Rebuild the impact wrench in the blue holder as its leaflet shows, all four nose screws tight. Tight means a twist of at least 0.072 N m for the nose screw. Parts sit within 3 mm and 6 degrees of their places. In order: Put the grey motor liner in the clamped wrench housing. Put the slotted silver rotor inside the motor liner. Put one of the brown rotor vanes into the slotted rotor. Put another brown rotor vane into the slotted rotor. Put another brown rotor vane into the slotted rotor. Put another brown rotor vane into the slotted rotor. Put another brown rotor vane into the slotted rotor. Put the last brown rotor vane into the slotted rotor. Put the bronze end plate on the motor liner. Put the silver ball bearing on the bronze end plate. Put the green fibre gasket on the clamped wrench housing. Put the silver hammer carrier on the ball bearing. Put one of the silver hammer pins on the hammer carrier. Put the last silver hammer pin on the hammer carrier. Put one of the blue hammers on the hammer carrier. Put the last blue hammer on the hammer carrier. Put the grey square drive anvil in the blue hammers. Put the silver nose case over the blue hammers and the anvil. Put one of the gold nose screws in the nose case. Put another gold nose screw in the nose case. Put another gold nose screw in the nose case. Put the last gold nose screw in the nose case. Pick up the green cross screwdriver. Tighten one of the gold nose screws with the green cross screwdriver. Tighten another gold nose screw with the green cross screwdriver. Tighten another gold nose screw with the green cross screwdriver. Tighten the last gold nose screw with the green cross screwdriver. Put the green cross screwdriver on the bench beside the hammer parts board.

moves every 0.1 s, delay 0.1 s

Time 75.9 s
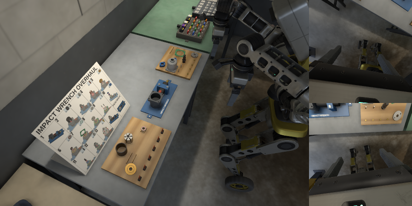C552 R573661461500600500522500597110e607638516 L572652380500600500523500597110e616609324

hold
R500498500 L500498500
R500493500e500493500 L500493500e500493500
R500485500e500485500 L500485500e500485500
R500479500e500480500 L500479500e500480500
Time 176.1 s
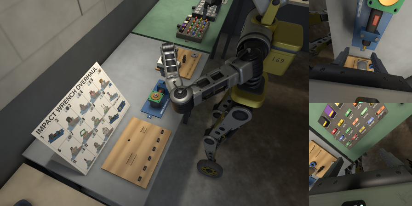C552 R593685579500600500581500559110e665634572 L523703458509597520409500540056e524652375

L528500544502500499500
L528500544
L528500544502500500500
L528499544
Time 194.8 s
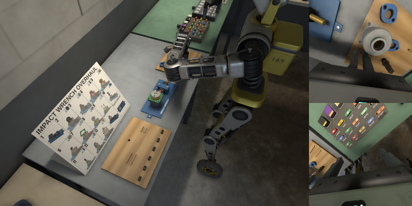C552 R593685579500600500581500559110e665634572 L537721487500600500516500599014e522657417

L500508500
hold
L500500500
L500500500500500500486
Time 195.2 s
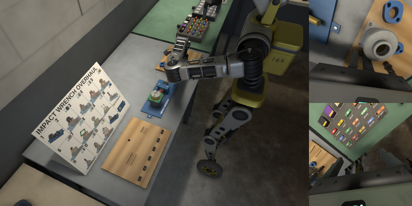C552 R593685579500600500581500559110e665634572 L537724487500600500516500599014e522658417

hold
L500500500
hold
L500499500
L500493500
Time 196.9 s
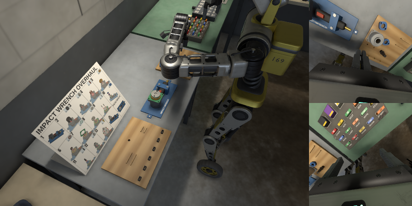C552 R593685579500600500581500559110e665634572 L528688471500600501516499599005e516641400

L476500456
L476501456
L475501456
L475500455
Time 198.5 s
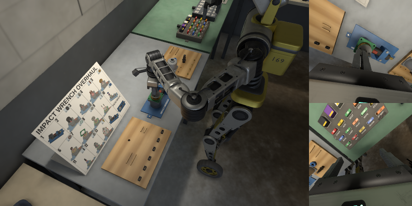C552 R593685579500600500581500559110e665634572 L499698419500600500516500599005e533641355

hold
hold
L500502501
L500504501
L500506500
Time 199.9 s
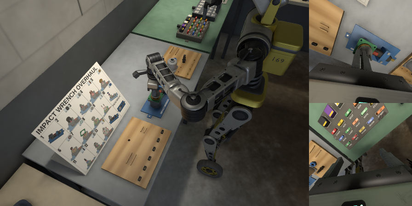C552 R593685579500600500581500559110e665634572 L499701420499600500516500599019e533642356

hold
L500498500
L500489500
L500480503
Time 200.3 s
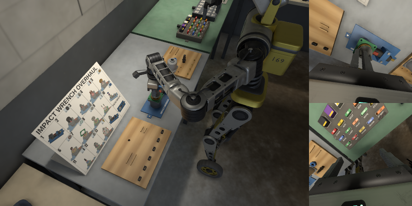C552 R593685579500600500581500559110e665634572 L499700420500600500516500599011e533641355

L503479519499497500500
L506482536500495500500e481496526
L507490547500493500500
L508497552500492500534
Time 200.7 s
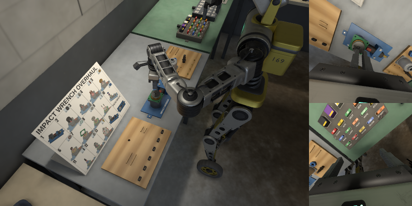C552 R593685579500600500581500559110e665634572 L501692430500600500511500599011e526640365

L508500553500493500500
L508500553500493500500
L508500553500492500500
L508500553500492500500
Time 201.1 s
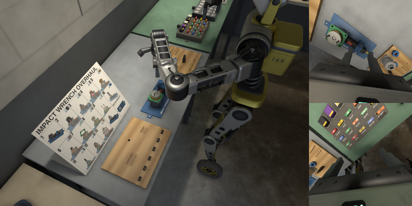C552 R593685579500600500581500559110e665634572 L505691454500600500499500600045e518642387

L508500553501493500500
L508500553501493500500
L508500553501492500500
L508501553500492501500
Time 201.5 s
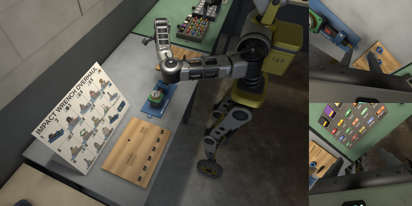C552 R593685579500600500581500559110e665634572 L508691478500600500487500599045e517642410

L508504552500493501500
L507510548501493500500
L505525533501495500500
L502538517
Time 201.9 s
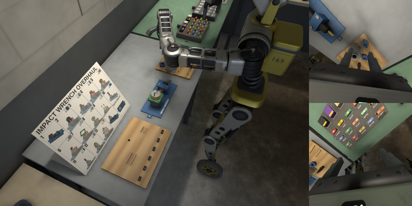C552 R593685579500600500581500559110e665634572 L512695500500600500476500597045e522644430

L500537506
L500526501
L500513500
hold
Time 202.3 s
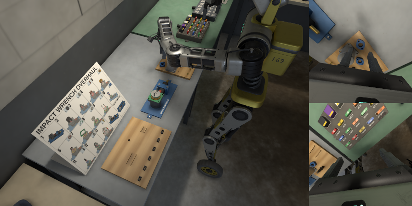C552 R593685579500600500581500559110e665634572 L512709502500600500475500597045e524649431

hold
L499509500
L499518500
L499521500
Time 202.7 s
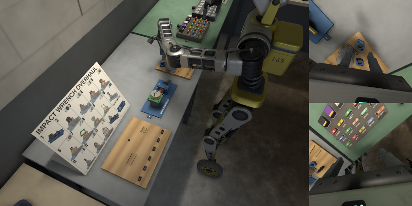C552 R593685579500600500581500559110e665634572 L512712502500600500475500597045e524651432

L500520500
L500519500
L500518500
L499516500
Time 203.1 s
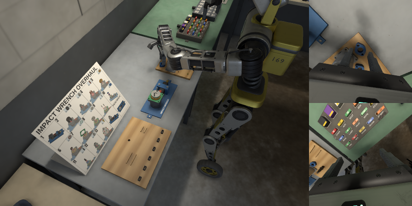C552 R593685579500600500581500559110e665634572 L512720502500600500476500597045e526655433

L500514500
L500509500
hold
hold
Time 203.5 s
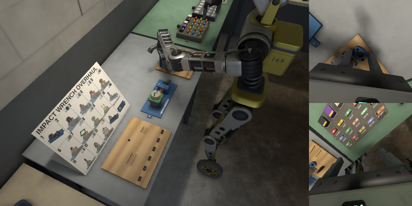C552 R593685579500600500581500559110e665634572 L512725502500600500476500597045e527657433

L500499500500500500483
hold
hold
hold
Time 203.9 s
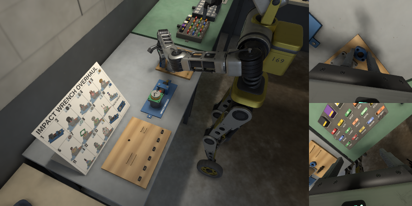C552 R593685579500600500581500559110e665634572 L512725502500600500476500597036e527657433

L500499500
L500493500
L500484500
L500473500
L500464499
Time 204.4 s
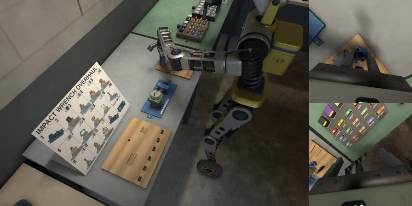C552 R593685579500600500581500559110e665634572 L512719503500600500476500597036e525654432

L500457496
L499457490500499500500
L496470473500497500500
L495484458500496499500
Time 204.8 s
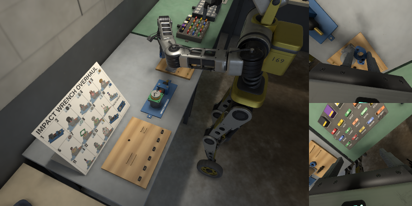C552 R593685579500600500581500559110e665634572 L511702497499600500474499596036e521646425

L494492451499496499500
L493494450499495500500
L493494451500495500500
L494495451500495499500
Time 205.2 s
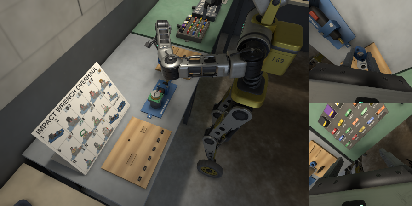C552 R593685579500600500581500559110e665634572 L508698475499600501467499594036e517645403

L494495450499495499500
L494494450499495500500
L494494451500495500500
L493494451500495499500
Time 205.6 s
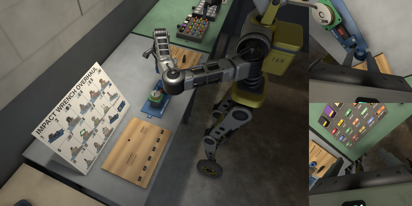C552 R593685579500600500581500559110e665634572 L505695453499600501460499591036e519643382

L493494451499495499500
L494494452499495500500
L494494455500496500500
L494496460500496500500
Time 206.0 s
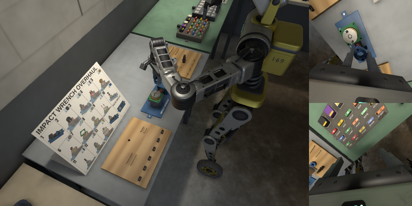C552 R593685579500600500581500559110e665634572 L502693432500600500453499588036e527641364

L496503473
L498509487
L500508495
hold
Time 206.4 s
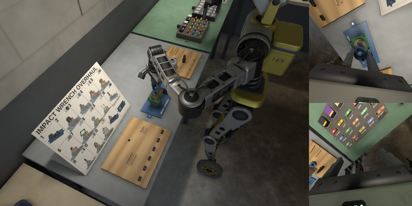C552 R593685579500600500581500559110e665634572 L501695424500600500451500587036e531641358

L500500500500499500500
hold
hold
L499501500
L499502500
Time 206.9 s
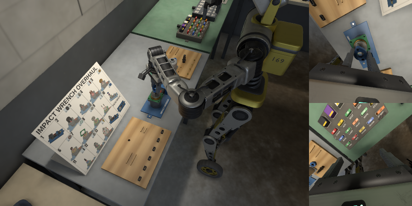C552 R593685579500600500581500559110e665634572 L501695424500600500451500587036e531641358

L500504500
L500505500
L500504500
L500504500
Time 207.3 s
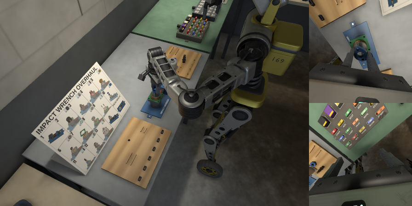C552 R593685579500600500581500559110e665634572 L501697424500600500451500587036e531641358

L500505500
L500505500500501500500
L500506500
L500508500
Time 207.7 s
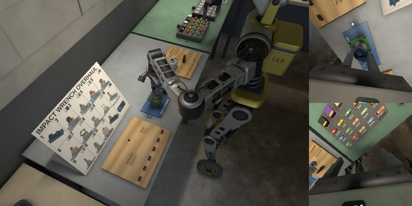C552 R593685579500600500581500559110e665634572 L501699424500600500451500587036e531642358

L500509500
L500509500
hold
hold
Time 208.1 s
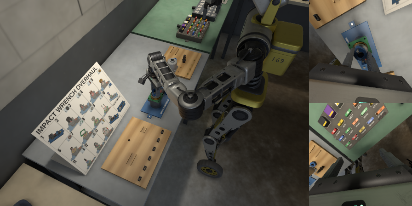C552 R593685579500600500581500559110e665634572 L501703424500600500451500587036e531643358

hold
hold
L500500500500500500514
L500500500500500500506
